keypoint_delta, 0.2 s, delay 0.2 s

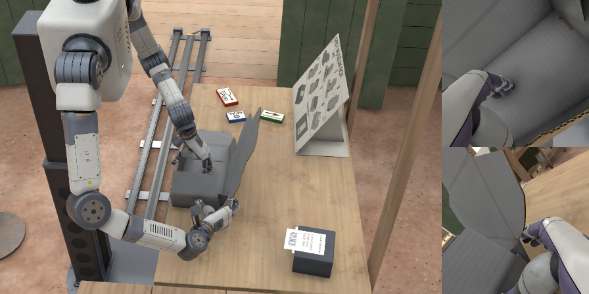R -15 1264 1193, -20 21 96, 98 3 19, 96, tips 14 -9 124, 21 103 125, 4 104 125, -12 105 122, -28 103 103. L -104 1296 1366, -38 93 5, -92 -38 12, 96, tips 15 9 123, 21 -106 124, 4 -104 125, -12 -107 122, -28 -104 102. Base. Camera 2134, 0 66 75, 100 0 0

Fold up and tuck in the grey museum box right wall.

R474499511508491507509502497t502500500i500501500m500500500r500500500 L505514501490490502485501500t500499500i500500500m503476495r500500500l500500500 B500500500
